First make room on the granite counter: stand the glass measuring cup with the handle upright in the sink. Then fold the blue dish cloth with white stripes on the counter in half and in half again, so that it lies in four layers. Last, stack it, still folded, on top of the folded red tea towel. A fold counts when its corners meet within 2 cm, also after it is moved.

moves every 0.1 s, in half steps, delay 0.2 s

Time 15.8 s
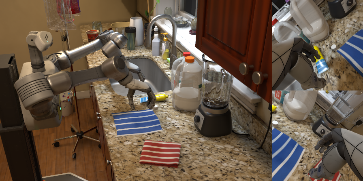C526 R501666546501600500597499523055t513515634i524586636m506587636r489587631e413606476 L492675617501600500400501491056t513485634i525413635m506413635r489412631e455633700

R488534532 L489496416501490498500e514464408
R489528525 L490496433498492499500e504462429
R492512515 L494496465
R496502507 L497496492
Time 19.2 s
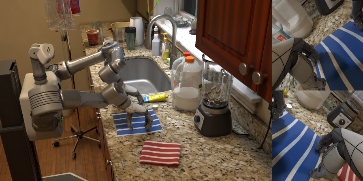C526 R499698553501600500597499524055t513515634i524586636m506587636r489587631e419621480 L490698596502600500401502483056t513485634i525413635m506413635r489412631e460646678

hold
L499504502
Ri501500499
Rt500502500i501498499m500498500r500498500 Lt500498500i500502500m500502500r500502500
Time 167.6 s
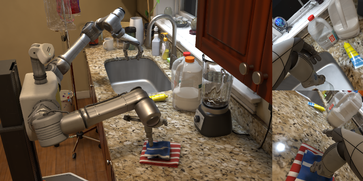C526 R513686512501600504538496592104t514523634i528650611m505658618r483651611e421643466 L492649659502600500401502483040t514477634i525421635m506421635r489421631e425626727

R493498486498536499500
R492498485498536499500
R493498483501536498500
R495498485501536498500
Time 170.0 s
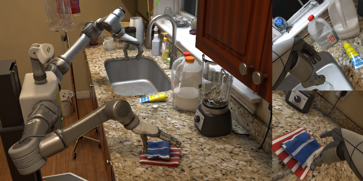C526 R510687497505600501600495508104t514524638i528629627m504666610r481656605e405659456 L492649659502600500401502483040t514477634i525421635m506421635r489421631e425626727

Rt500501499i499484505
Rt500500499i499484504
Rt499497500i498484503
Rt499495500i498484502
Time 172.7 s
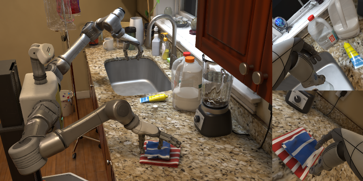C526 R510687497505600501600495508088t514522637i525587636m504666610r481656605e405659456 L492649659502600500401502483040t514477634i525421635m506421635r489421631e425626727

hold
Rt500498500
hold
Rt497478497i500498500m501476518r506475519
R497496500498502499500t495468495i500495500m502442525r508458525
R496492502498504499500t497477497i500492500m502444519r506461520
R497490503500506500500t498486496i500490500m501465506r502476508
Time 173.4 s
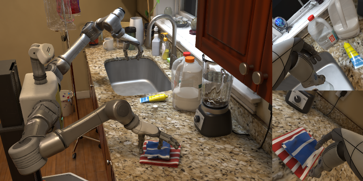C526 R510686497506600500600494508093t510501635i525585636m505637630r486632624e405659456 L492649659502600500401502483040t514477634i525421635m506421635r489421631e425626727

R497490503500506500500t499493497i500489500r500487502
R499490502500506497500t500498500i500489500m500493500r500490500
R499490502500506497500t500504502i500494500m500492500r500490500
R496490502500506500500t501509502i500494500m500491500r500490500
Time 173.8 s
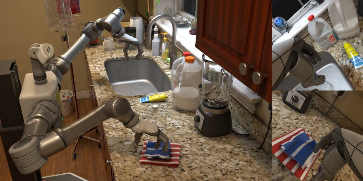C526 R510685497506600500600494503083t508487632i525572636m506601636r488605631e405659456 L492649659502600500401502483040t514477634i525421635m506421635r489421631e425626727

R496492502500506500500t502511501i500495500m500490500r500490500
Rt502510500m500490500r500490500
Rt501509500m500489500r500490500
Rt501509500m500489500r500489500
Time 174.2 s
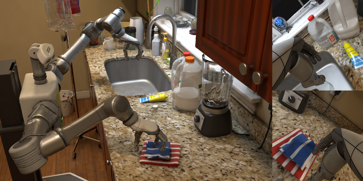C526 R510684497507600500600493500060t510500634i525565636m506588636r488591631e405659456 L492649659502600500401502483040t514477634i525421635m506421635r489421631e425626727

Rt502510500m500489500r500489500
Rt502511500m500490500r500489500
Rt502509500i500507500m500504500r500505500
Ri498508500m500512501r500516502
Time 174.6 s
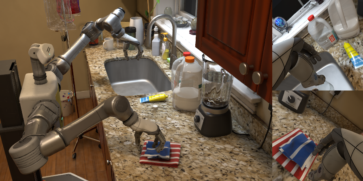C526 R510684497507600500600493500041t512512634i525564636m506574636r489577631e405659456 L492649659502600500401502483040t514477634i525421635m506421635r489421631e425626727

Ri499508499m500516503r500516501
Ri500509500m499517502r498516500
Ri501510500m499517501r497516499
Ri501512500m499517500r497516498
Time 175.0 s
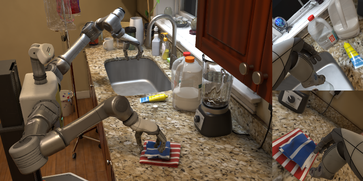C526 R510684497507600500600493500049t513517634i524575635m506591638r488595633e405659456 L492649659502600500401502483040t514477634i525421635m506421635r489421631e425626727

Rm499517499r498516497
Ri500505500m499517497r498516495
Rm500517496r498516494
Rm500517495r498516493
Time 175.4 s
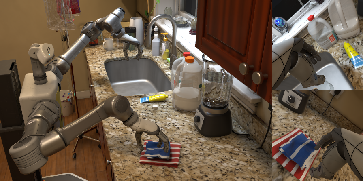C526 R510684497507600500600493500067t513517634i525586635m505614637r485617629e405659456 L492649659502600500401502483040t514477634i525421635m506421635r489421631e425626727

Rm500517494r499515492
Rm500516493r499515491
Rm500516492r499514490
Rt500502500m500515490r499511492
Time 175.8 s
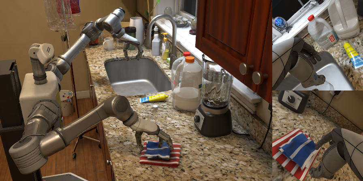C526 R510684497507600500600493500078t513518634i525587635m505637630r483638619e405659456 L492649659502600500401502483040t514477634i525421635m506421635r489421631e425626727

Rt503518500m500514490r499508494
Rt503519501m500510493r500505496
Rt503516500m500506496r500504497
Rt501507500m500505497r500504497
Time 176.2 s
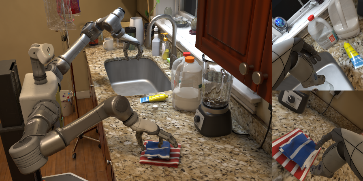C526 R510684497507600500600493500074t515531635i525587635m505656618r481651610e405659456 L492649659502600500401502483040t514477634i525421635m506421635r489421631e425626727

Rm500505496r499503497
Rt501503499m500505496r499503497
Rt500501499m500505496r500502498
Rt500501499m500503497
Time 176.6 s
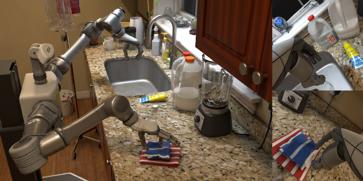C526 R510684497507600500600493500069t517539634i525587635m505662613r481655606e405659456 L492649659502600500401502483040t514477634i525421635m506421635r489421631e425626727

Rt500501499
Rt500502499
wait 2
R499520502500500503500t500501500
R500540500499500504500t500501499
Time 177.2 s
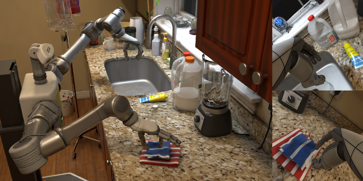C526 R510684497507600500600493500069t517541633i525587635m505665610r481656605e405659456 L492649659502600500401502483040t514477634i525421635m506421635r489421631e425626727

R500540500500500503500
R499532502
R499526502500500500500t500501500
R497520503t500501500
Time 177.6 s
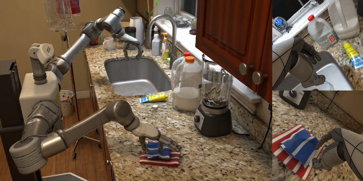C526 R511692497504600500600496500067t517542632i525587635m505665610r481656605e405659456 L492649659502600500401502483040t514477634i525421635m506421635r489421631e425626727

R497510503t500501499
hold
R497500500
Rt500501500
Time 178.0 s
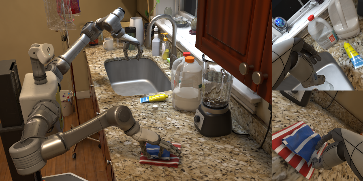C526 R511695497504600500600496500066t518543631i525587635m505665610r481656605e405660456 L492649659502600500401502483040t514477634i525421635m506421635r489421631e425626727

Rt500501499i500508500
hold
hold
Rt500501500
Rt500501500
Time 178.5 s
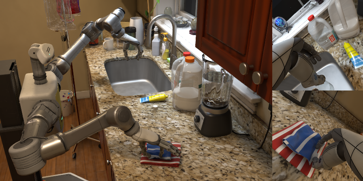C526 R511695497505600500600495500068t518545630i525593635m505665610r481656605e404660456 L492649659502600500401502483040t514477634i525421635m506421635r489421631e425626726

hold
hold
Rt500499500
hold
hold
R499500502
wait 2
Ri500507500
hold
Ri500507500
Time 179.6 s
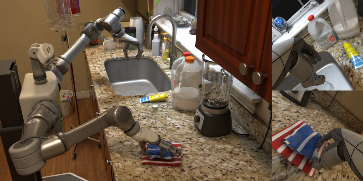C526 R511695497504600500600496500070t518545630i525596635m505665610r481656605e405660456 L492649659502600500401502483040t514477634i525421635m506421635r489421631e425626726

Ri500505500
Ri500504500
hold
hold
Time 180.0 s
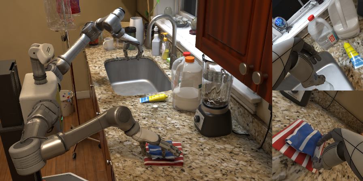C526 R511695497504600500600496500074t518545630i524603635m505665610r481656605e405660456 L492649659502600500401502483040t514477634i525421635m506421635r489421631e425626726

hold
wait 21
R499486502
R499472502
R500466503500496500500
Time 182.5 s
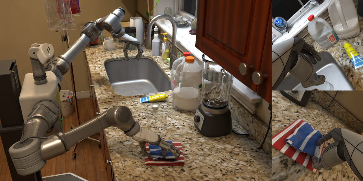C526 R511694497504600500600496500074t518545630i525604635m505665610r481656605e405660456 L492649659502600500401502483040t514477634i525421635m506421635r489421631e425626726

R502468501500494500500
R507476501500488500500
R514482502500480497500
R516488500500480497500
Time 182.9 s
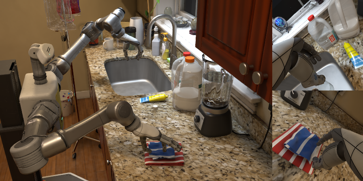C526 R512689497504600500600496505074t518545630i525604635m505665610r481656605e406658457 L492649659502600500401502483040t514477634i525421635m506421635r489421631e425626727

R513492501500484497500
R506494502500490500500
hold
hold
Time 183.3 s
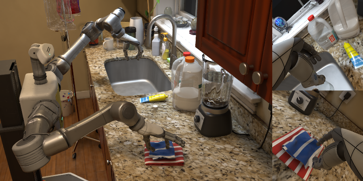C526 R515687497505600501598495517074t518545630i525604635m505665610r481656605e408657457 L492649659502600500401502483040t514477634i525421635m506421635r489421631e425626727

R497498500
hold
hold
hold
R497500500
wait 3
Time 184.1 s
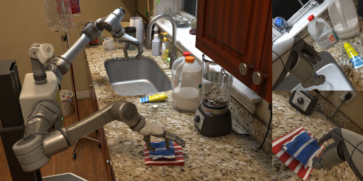C526 R515687497505600501598495517074t518545630i525604635m505665610r481656605e408657457 L492649659502600500401502483040t514477634i525421635m506421635r489421631e425626727

Ri501488501
hold
Ri500490500
Ri500494499
hold
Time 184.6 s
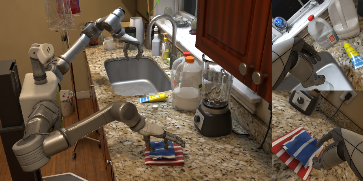C526 R515687497505600501598495517069t518545630i525594636m505665610r481656605e408657457 L492649659502600500401502483040t514477634i525421635m506421635r489421631e425626727

hold
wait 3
Rt497485502
Rt498488502
Rt500498500
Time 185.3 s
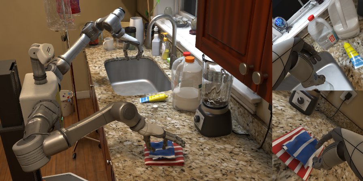C526 R515687497505600501598495517067t518544630i525589635m505665610r481656605e408657457 L492649659502600500401502483040t514477634i525421635m506421635r489421631e425626727

Rt501504499
hold
Rt501503499
hold
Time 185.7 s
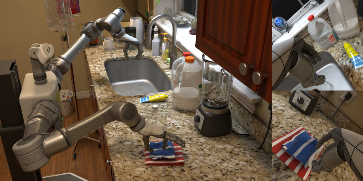C526 R515687497505600501598495517073t517538631i525589635m505665610r481656605e408657457 L492649659502600500401502483040t514477634i525421635m506421635r489421631e425626727

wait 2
R498512499500506494500
R501526498499512492500
R498530499501510493500
R499524502
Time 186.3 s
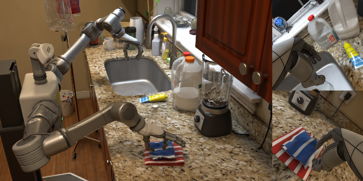C526 R515690496507600501599493514071t517540630i525589635m505665610r481656605e407659457 L492649659502600500401502483040t514477634i525421635m506421635r489421631e425626727

R497520503501502498500
R496518502
R497510500
hold
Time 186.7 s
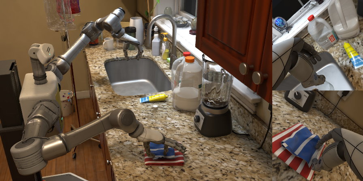C526 R516695496510600501599490510071t517540630i525589635m505665610r481656605e405660456 L492649659502600500401502483040t514477634i525421635m506421635r489421631e425626727

hold
hold
Rt497485502
Rt498489501
hold
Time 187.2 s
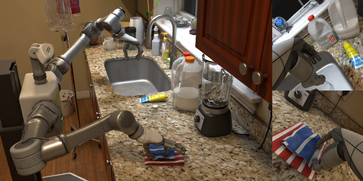C526 R516696496510599501599490510070t517540630i525589635m505665610r481656605e405660456 L492649659502600500401502483040t514477634i525421635m506421635r489421631e425626726

hold
Rt500498500
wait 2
Rt500499500
hold
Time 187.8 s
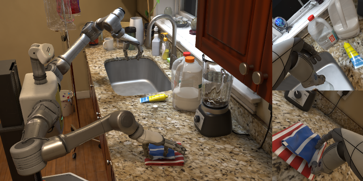C526 R516696496510599501599490510078t516532629i525589635m505665610r481656605e405660456 L492649659502600500401502483040t514477634i525421635m506421635r489421631e425626726

hold
Rt498488501
Rt499492500
hold
Rt498489500
hold
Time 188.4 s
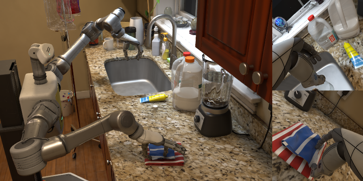C526 R516696496510599501599490510085t515526629i525589635m505665610r481656605e405660456 L492649659502600500401502483040t514477634i525421635m506421635r489421631e425626726

Rt499492500
hold
hold
hold
R499496502499500510500
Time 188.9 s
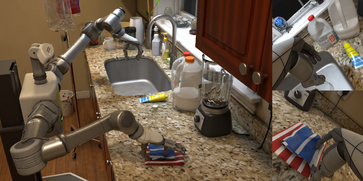C526 R516696496510599501599490510092t514518629i525589635m505665610r481656605e405660456 L492649659502600500401502483040t514477634i525421635m506421635r489421631e425626726

R502490501497500519500
R503488503497500521500i499499500
R503488503497500519500
R500492503498500511500
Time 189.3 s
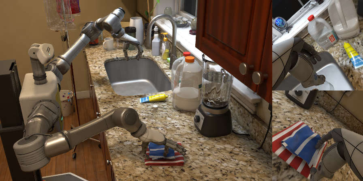C526 R516695496499600500599501510095t513516629i525589635m505665610r481656605e410655458 L492649659502600500401502483040t514477634i525421635m506421635r489421631e425626726

hold
R500496503
R506496505
R505498504
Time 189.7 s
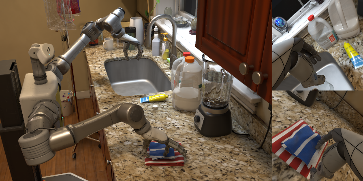C526 R516694497494600500599506510095t513516629i525588635m505665610r481656605e413653460 L492649659502600500401502483040t514477634i525421635m506421635r489421631e425626726

hold
hold
hold
hold
R505498504
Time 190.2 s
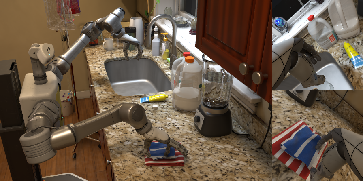C526 R517694497494600500599506510095t513516629i525588635m505665610r481656605e413652460 L492649659502600500401502483040t514477634i525421635m506421635r489421631e425626727

R509498505
R510498504
R510498504
hold
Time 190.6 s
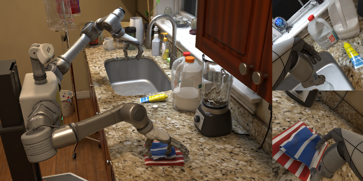C526 R519694497494600500599506510095t513516629i525588635m505665610r481656605e415651461 L492649659502600500401502483040t514477634i525421635m506421635r489421631e425626727

hold
hold
R496478502
R499460502
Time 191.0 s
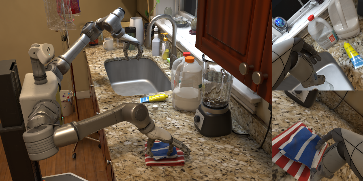C526 R520694498494600500599506510095t513516629i525588635m505665610r481656605e416650461 L492649659502600500401502483040t514477634i525421635m506421635r489421631e425626727

R497452500500498500500
R494452498500494500500
R492458488500486497500
R490466478500478497500
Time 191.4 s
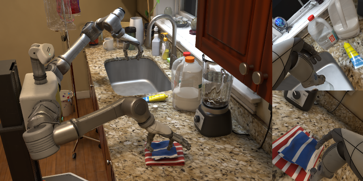C526 R520685497494600500599506512095t513516629i525588635m505665610r481656605e416649462 L492649659502600500401502483040t514477634i525421635m506421635r489421631e425626727

R485472471501472496500
R485474471501468496500
R485474471501468496500
R485474471501470496500
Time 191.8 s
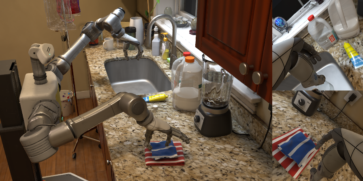C526 R518679491497600499595503532095t513516629i525588635m505665610r481656605e414651460 L492649659502600500401502483040t514477634i525421635m506421635r489421631e425626726

R487478475500474497500
R490484481501480498500
R494490492
R496494499500498500500
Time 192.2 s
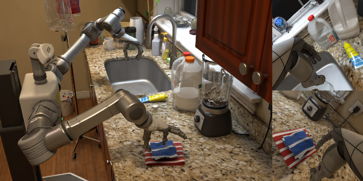C526 R516675485500600500586500550095t513516629i525588635m505665610r481656605e413652460 L492649659502600500401502483040t514477634i525421635m506421635r489421631e425626727

hold
hold
R471500488501502496500t498492504i500514502m501477518r505475520
R444502472504506490500t496475504i500525500m502450525r507464524e450558472
